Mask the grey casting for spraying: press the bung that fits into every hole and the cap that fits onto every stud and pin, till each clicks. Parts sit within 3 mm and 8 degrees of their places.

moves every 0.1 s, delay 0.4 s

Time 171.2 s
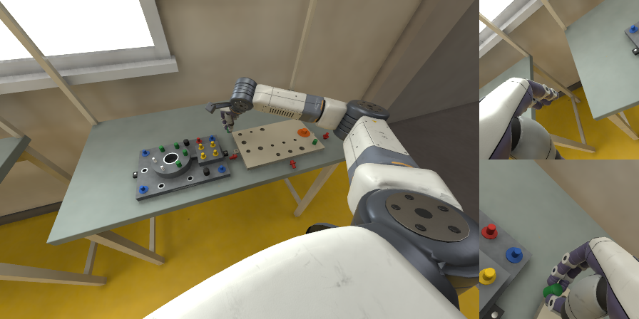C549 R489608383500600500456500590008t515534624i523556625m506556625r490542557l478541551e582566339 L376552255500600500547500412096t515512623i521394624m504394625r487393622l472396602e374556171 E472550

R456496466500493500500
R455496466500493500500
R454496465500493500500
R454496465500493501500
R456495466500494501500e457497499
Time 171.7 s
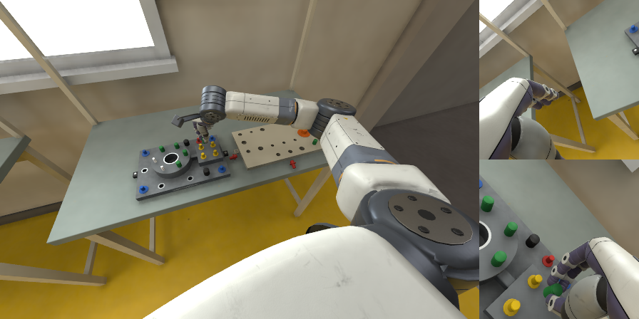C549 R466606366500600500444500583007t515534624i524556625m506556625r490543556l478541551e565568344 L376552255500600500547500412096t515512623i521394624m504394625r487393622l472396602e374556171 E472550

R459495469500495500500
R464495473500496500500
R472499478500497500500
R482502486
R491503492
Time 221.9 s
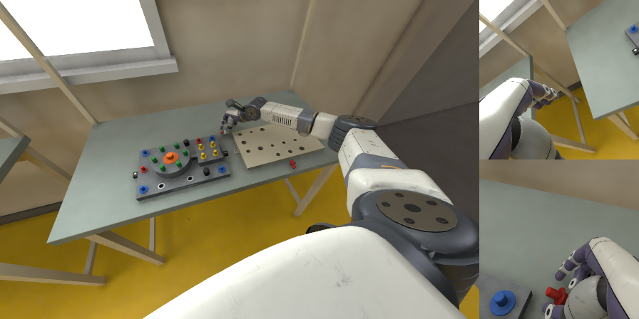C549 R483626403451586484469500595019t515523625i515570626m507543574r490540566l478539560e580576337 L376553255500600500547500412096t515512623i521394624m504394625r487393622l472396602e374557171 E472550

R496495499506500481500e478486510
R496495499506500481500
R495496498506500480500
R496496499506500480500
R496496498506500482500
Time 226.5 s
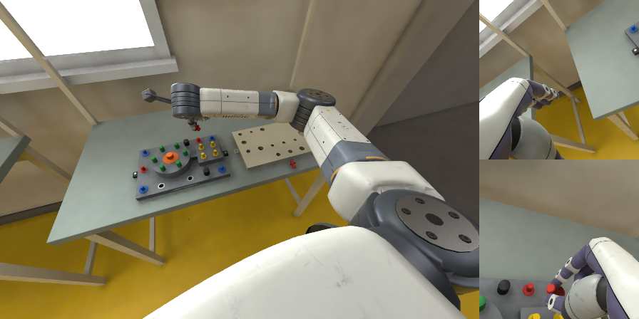C549 R459593369477596517514487598002t515534625i516557626m507545564r490543557l478542552e549563346 L376552255500600500547500412096t515512623i521394624m504394625r487393622l472396602e374556171 E472550

R473517457502513516500t501507498m500499503r500499503l501499502e458518485
R472524456503513516500m500500503l500499502e457501487
R473530458503512515500e457489488
R478534465502510513500e461492486
R484536474501508510500e472509484
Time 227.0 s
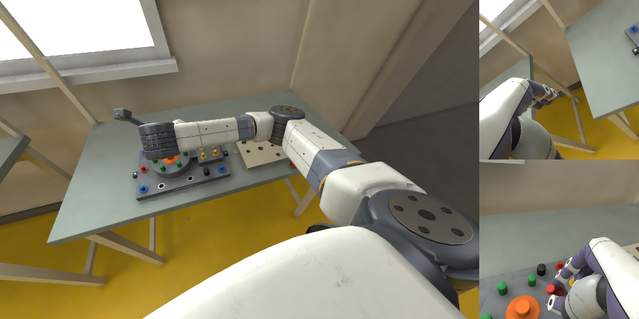C549 R445596348456585528539490592003t515533625i516557626m507544565r490542558l478541553e532573342 L376553255500600500547500412096t515512623i521394624m504394625r487393622l472396602e374557171 E472550

R490531483500506508500t500508498i501492497
R495523491500503505500t500507498m500500499
R498514497i501493498e500515494
Rt501506498m500499500l501500500
hold
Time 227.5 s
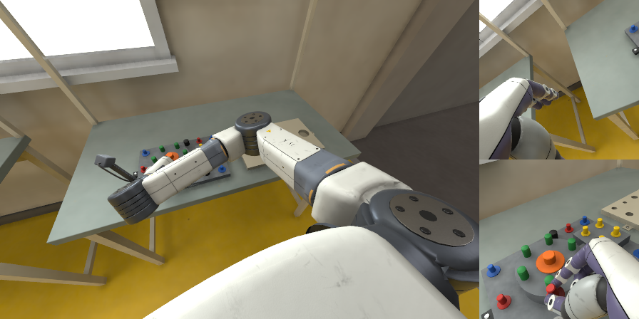C549 R433610330444571542558497582002t516534625i516557627m507544568r490542560l478540554e512574335 L376553255500600500547500412096t515512623i521394624m504394625r487393622l472396602e374556171 E472550

hold
hold
R501506500501501503500e505512497
R502512500502501505500e509523494
R502514499501500505500e509523494
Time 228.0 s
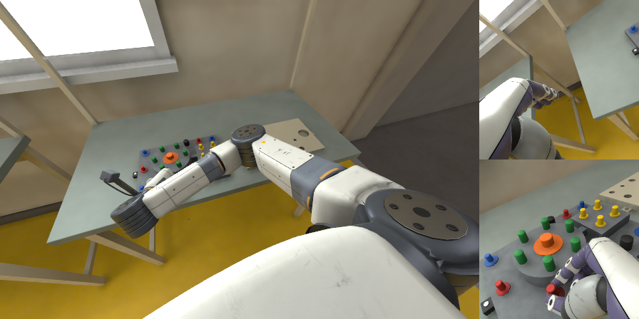C549 R431617327442569543560500580002t515534625i516557626m507544567r490542560l478540554e510580331 L376553255500600500547500412096t515512623i521394624m504394625r487393622l472396602e374557171 E472550

R501510500e506515495
R500507500e504512495
R500507500e503511495
R500507499e503511495
R501505499e503509496
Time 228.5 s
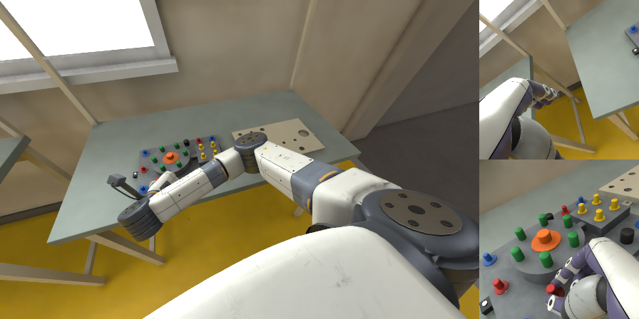C549 R432620327439565545560502580002t515533625i516557626m507543568r490542560l479540554e513587330 L376553255500600500547500412096t515512623i521394624m504394625r487393622l472396602e374557171 E472550

Re502507497
R501503500
R500502500t499508498i501491497
Rt499509498i501490497m500501499r500500499l500501499
Ri501490496m500501498r500500498l500501498
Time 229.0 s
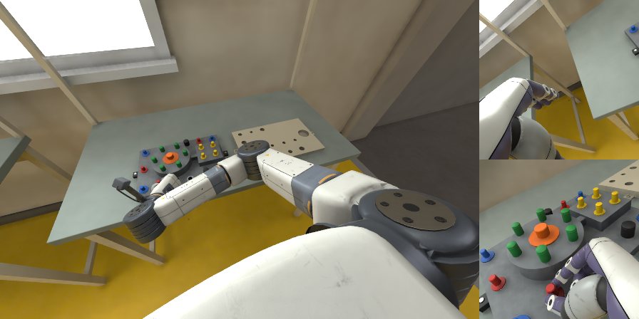C549 R432623327438564545560502580002t516534624i516557626m507543568r490542560l479540554e515592328 L376553255500600500547500412096t515512623i521394624m504394625r487393622l472396602e374557171 E472550

R500502500t500515496i503485494
R500504500t501520493i504480491m500500498r500501498e501505497
R500506500m500500498l500501499e502509495
R500507500t500521493i502480492m500500498r500501498l500501499e503511494
R500508500t500520493e503510494
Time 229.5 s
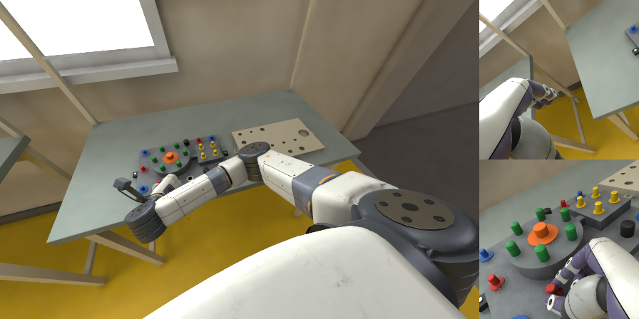C549 R432624327438564545560502580002t516534625i516557626m507544567r490542559l478541553e515593327 L376552255500600500547500412096t515512623i521394624m504394625r487393622l472396602e374556171 E472550

R500510501500500499500e503511493
R500510501e503509494
hold
hold
hold
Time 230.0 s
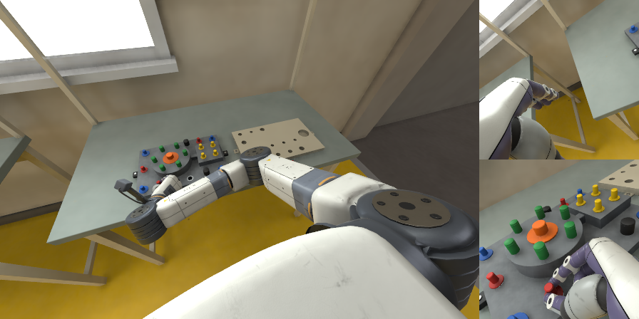C549 R432625327438564545560502580001t518534625i521556626m507544564r490543556l478542552e516596326 L376552255500600500547500412096t515512623i521394624m504394625r487393622l472396602e374557171 E472550

hold
R499503502t500515495i498483493
R499502502t500505499i499495498e501505497
R499501502t500499500i500501500e502508495
R499499501t500497500i501503500e502508495
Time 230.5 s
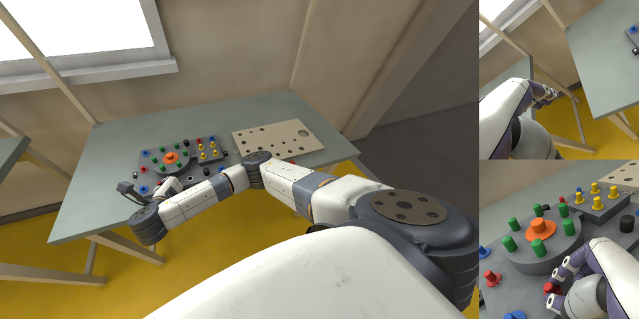C549 R432627327438564545560502580001t518534625i522556626m507544564r490543556l478542551e517599324 L376553255500600500547500412096t515512623i521394624m504394625r487393622l472396602e374557171 E472550

R500494501t500496500i501505500e501505496
R501487501t499492499i498511499m500499505r500498503l501498503e501503497
R505477501t498494499i495508499m500499507r500497504l500499503e506516488
R512470503500501500500t498498500m500499507r500498506l501498505e512538469
R526470508501503501500t499501500i497500500m499500505l500500503e520549457
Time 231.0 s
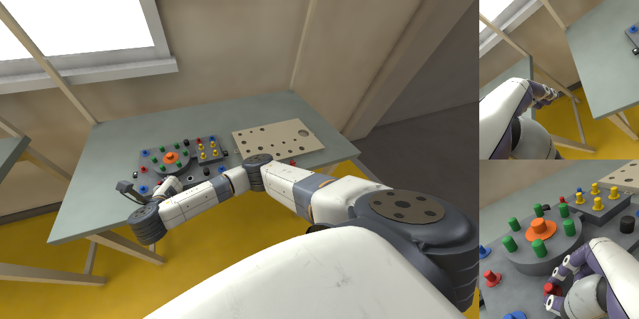C549 R432626327438565545560502580005t517532625i522558626m507544564r490543556l478542551e518601323 L376552255500600500547500412096t515512623i521394624m504394625r487393622l472396602e374557171 E472550

R540473514502506501500i498499500m499500504l500500503e525543459
R548481518503507501500r500500502l500500502e531530472
R552490520503507501500i499500500r500500502e535520484
R553496521503508501500i499500500r500500502e540513493
R552499521503508501500r500500502l501500501e541509496
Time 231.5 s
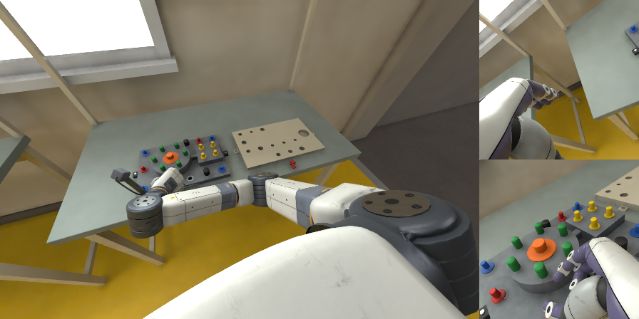C549 R437615329439565545561502579014t515526625i517567625m507543572r490540562l478540556e523613312 L376552255500600500547500412096t515512623i521394624m504394625r487393622l472396602e374557171 E472550

R551501520502509501500e539511486
R551503520502509501500l501499501e537516473
R551503521502509502500e533517463
R550504521503509501500e530516460
R550505521503509501500e525514458
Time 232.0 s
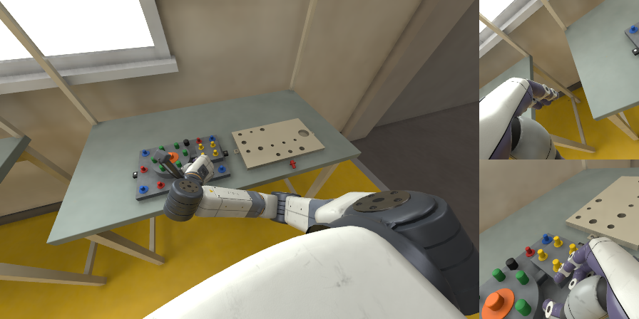C549 R463609339444562555570500571013t516527624i515567625m506543574r490540565l478540559e541624304 L376552255500600500547500412096t515512623i521394624m504394625r487393622l472396602e374557171 E472550

R551506521503510501500e526509464
R551506520503510501500
R551506519503510501500
R551506518503509501500e538493491
R552507516502509501500e539491490
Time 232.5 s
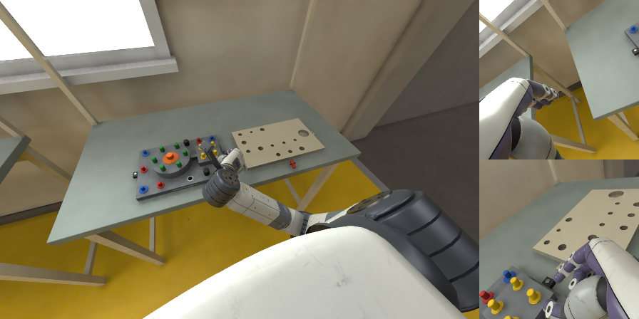C549 R489611350451559565580500560013t516527624i515567625m506543574r490540566l479539560e557631287 L376553255500600500547500412096t515512623i521394624m504394625r487393622l472396602e374557171 E472550

R553507513502509501500e540489487
R554508509502509502500e539488483
R554509503502508501500e540486477
R553510497502508501500e539484472
R552512488502507501500e538481464
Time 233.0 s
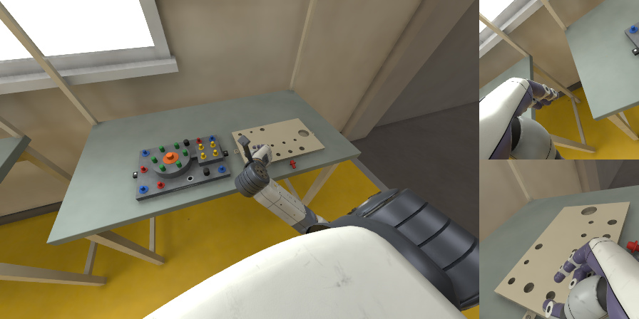C549 R516614360462555574588499547013t516527624i515567625m506543574r490540566l479539560e575630279 L376553255500600500547500412096t515512623i521394624m504394625r487393622l472396602e374557171 E472550

R548513480502507501500e536478459
R540513478501506500500
R532512480501504500500
R521512486501503500500
R512511490
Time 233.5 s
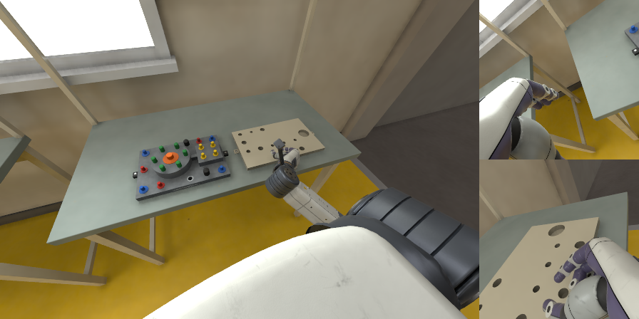C550 R544618360471551581594500534013t516527624i515567625m506543574r490540566l479539560e596621266 L376552255500600500547500412096t515512623i521394624m504394625r487393622l472396602e374557171 E472550

R505506495
hold
hold
hold
R500507500e501499501
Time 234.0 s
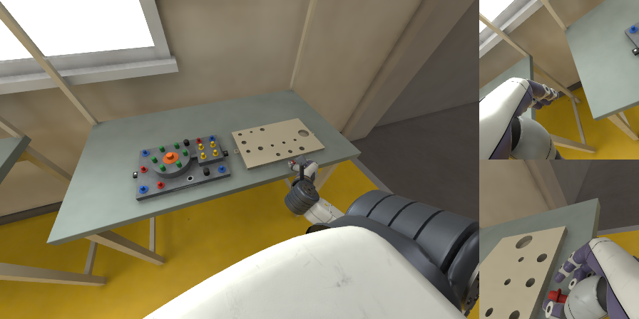C549 R558624352476550583596500528013t516527624i515567625m506543574r490540566l479539560e605613250 L376552255500600500547500412096t515512623i521394624m504394625r487393622l472396602e374557171 E472550

R500514501
R500516501
R500513500
R500508499
R500505500
hold
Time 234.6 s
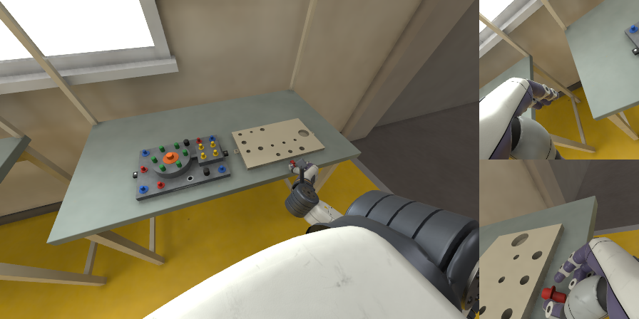C549 R559628351476550583596500528013t516527624i515567625m506543574r490540566l479539560e606613249 L376553255500600500547500412096t515512623i521394624m504394625r487393622l472396602e374557171 E472550

hold
Rt499501500
hold
hold
R500501500t499505500i500495500
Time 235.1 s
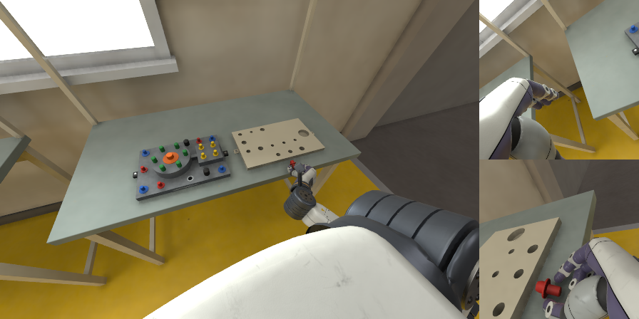C549 R559632351476550583596500528013t516527624i515567625m506543574r490540566l479539560e605613247 L376553255500600500547500412096t515512623i521394624m504394625r487393622l472396602e374557171 E472550

hold
Rt499505500i500494500
Rt499505500i500494500
Rt499505500i501494500
Rt499505500i501493500
Rt499503499i500496499
Rt499507497i501492497m500500498r500500498l500500499
Rt500509497i502490496m500500497r500500497l500500497
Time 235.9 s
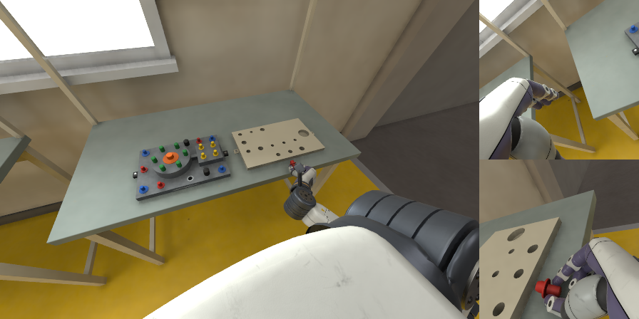C549 R559632351476550583596500528003t516533625i516560626m506543574r490540566l479539560e605613247 L376553255500600500547500412096t515512623i521394624m504394625r487393622l472396602e374557171 E472550

Rr500500497l501500497
Rt499510497m500500497r500500497l501501497
Rt499509498i500492498m500500497r500500497
Rt499506498i500495498m501500497r500500497l500500498
Rm500500497r500501498l500501498
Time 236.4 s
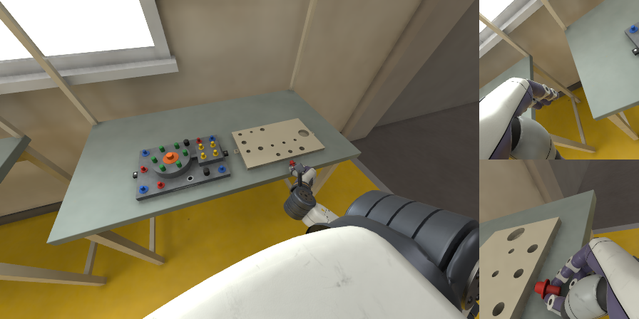C549 R559632351476550583596500528001t516534625i516557626m506543572r490540564l479539558e605613247 L376553255500600500547500412096t515512623i521394624m504394625r487393622l472396602e374557171 E472550

Ri501494498m500501498
Rt499508498i501493498
Ri501492498m500500499r500501499
Rt500510497i502491497m500500498l500500499
Ri502490497m500500497r500501498l500501498
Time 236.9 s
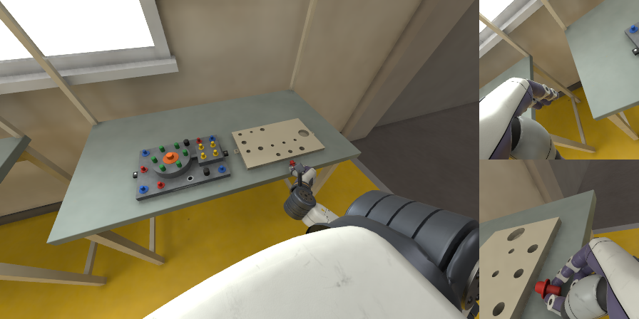C549 R559632351476550583596500528002t516534624i516558626m506544568r490540560l479540554e605613247 L376553255500600500547500412096t515512623i521394624m504394625r487393622l472396602e374557171 E472550

R500500500t499509498i501492498
R500494500t499506498i500494498m500500499
R499487501t499505499i500494498m500500502r500500501l500499501e503499507
R495477505500498497500m500500503l500499502
R491471509499496493500r500500502
R484468515499493489500e501503534
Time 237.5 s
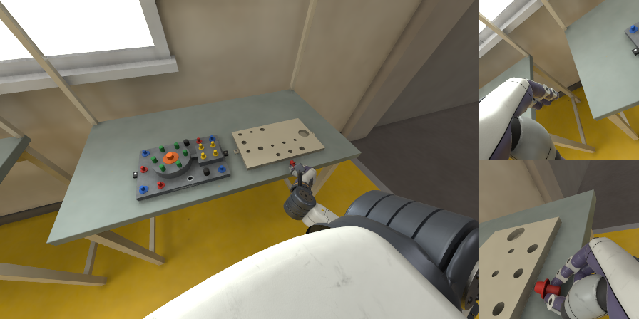C549 R559632351476550583596500528002t516534624i516558626m506544564r490542558l479542552e605613247 L376553255500600500547500412096t515512623i521394624m504394625r487393622l472396602e374557171 E472550

R478469519499490485500e500503544
R475474522499489483500t501506498i501495498m500500501l501500501e497502548
R474479523498489483500e494502546
R474483522498489484500e492500543
R473486519499489484500e491499540
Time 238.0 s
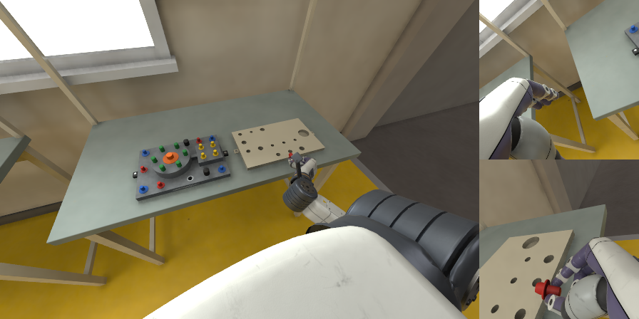C549 R555620354476553581594492533002t515534625i516558626m506544567r490542560l478541554e606614256 L376552255500600500547500412096t515512623i521394624m504394625r487393622l472396602e374556171 E472550

R473489516499489484500e490498536
R472490513499489483500e488498533
R471492510498489483500e487498530
R470492508498489484500e486498528
R470493506499489484500
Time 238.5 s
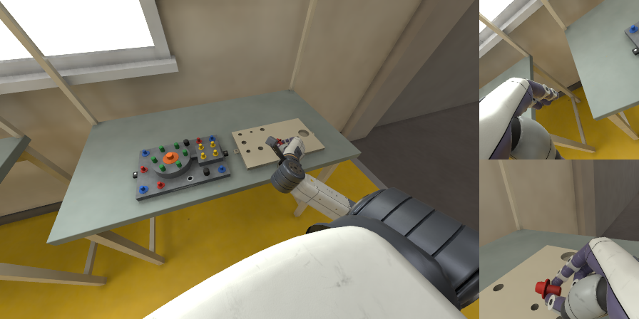C549 R542610365478562575580467550002t516534624i516558626m506544568r490542560l479541555e602615279 L376552255500600500547500412096t515512623i521394624m504394625r487393622l472396602e374556171 E472550

R471494504499489484500
R471495502498489484500
R471496501498489484500
R470497500499489483500
R471497500499489484500e484497521
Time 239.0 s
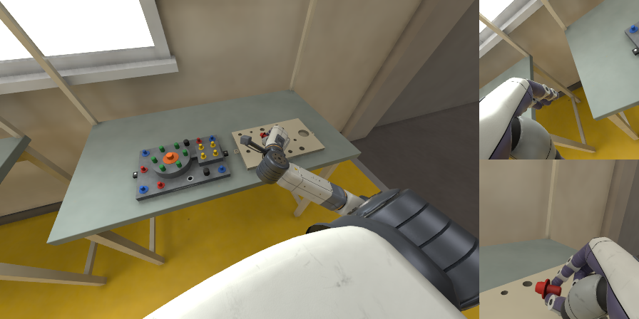C549 R527606370484570570556448564002t516534624i516558626m506544568r490542560l479541555e595614294 L376553255500600500547500412096t515512623i521394624m504394625r487393622l472396602e374557171 E472550

R471497499498489484500e484496520
R472498498498489484500e483496518
R471498496498489484500e481497516
R472499495499489484500e481498516
R472499495499489484500e480497515
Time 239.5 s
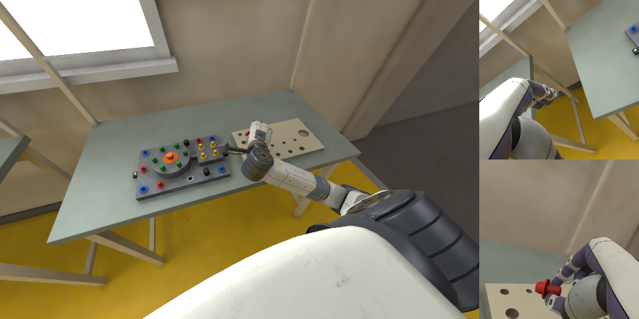C549 R513604370492575566526438574002t516534624i516558626m506544568r490542560l479541555e587614305 L376552255500600500547500412096t515512623i521394624m504394625r487393622l472396602e374556171 E472550

R471500495498489484500e479497515
R472499494498489484500
R471501493498489483500
R472501492498489484500
R471501491498489484500
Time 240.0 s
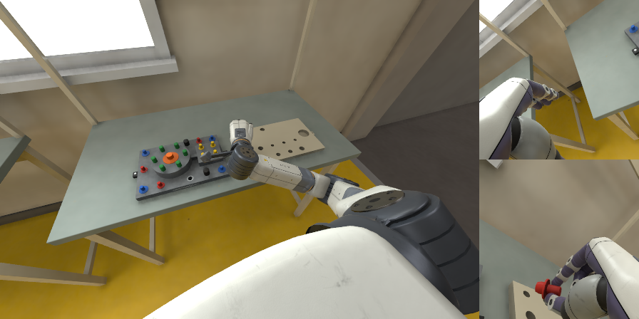C549 R499604368503578563493437578002t516534624i516558626m506544568r490542560l479541555e577612314 L376552255500600500547500412096t515512623i521394624m504394625r487393622l472396602e374556171 E472550

R472501490499489484500
R472502488499489484500e475494511
R472503486498489484500e474493511
R472504484498489483500
R473505481498489483500
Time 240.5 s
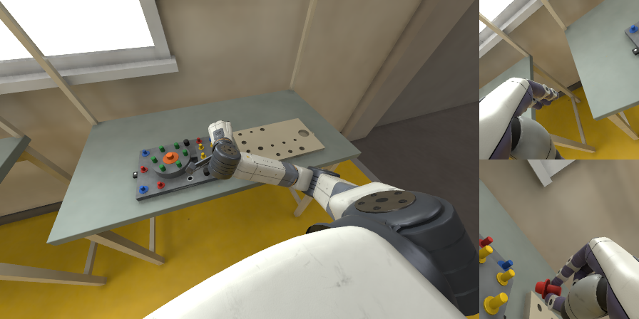C549 R484604365514577562461447575002t516534624i516558626m506544568r490542560l479541555e565611320 L376552255500600500547500412096t515512623i521394624m504394625r487393622l472396602e374557171 E472550

R474506479498489484500
R476508475498489484500
R478510472498489484500
R479512470498490484500
R479513468499490484500e473498497
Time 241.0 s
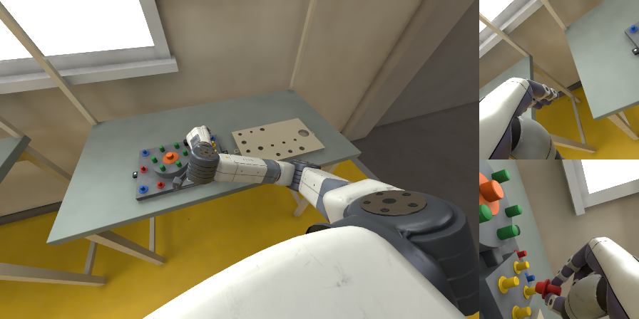C549 R471605357524573564434464566002t516534624i516558626m506544568r490542560l479541555e551608325 L376552255500600500547500412096t515512623i521394624m504394625r487393622l472396602e374556171 E472550

R481515470499491486500e476498496
R484515475498492488500
R489515482498494492500
R494512490499497495500
R498508495
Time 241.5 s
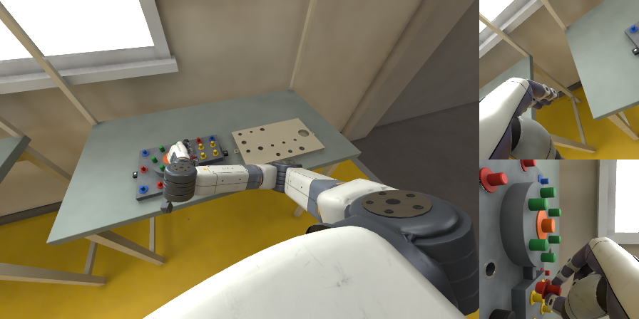C549 R459611343533567567416488553002t516534624i516558626m506544568r490542560l479541555e537607324 L376552255500600500547500412096t515512623i521394624m504394625r487393622l472396602e374556171 E472550

hold
hold
hold
R500505501
R500511501
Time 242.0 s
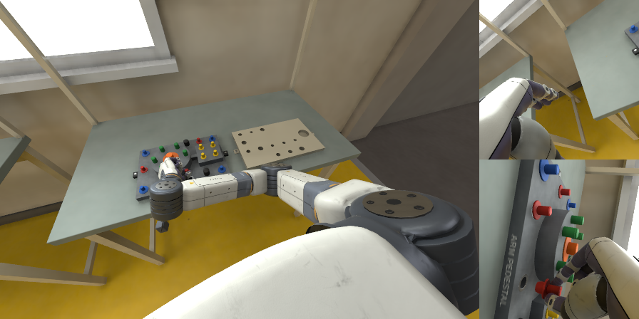C549 R454617335536563569411500546002t516534624i516558626m506544568r490542560l479541555e531608322 L376553255500600500547500412096t515512623i521394624m504394625r487393622l472396602e374557171 E472550

R500512501
R500509501
R500507501
R500507500
R500506499
R501506499
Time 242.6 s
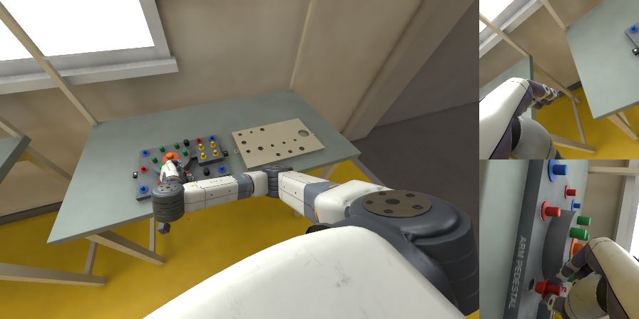C549 R454620335535563569411500546002t516534624i516558626m506544568r490542560l479541555e533610321 L376553255500600500547500412096t515512623i521394624m504394625r487393622l472396602e374557171 E472550

hold
Rt503506499i501494499
hold
hold
hold
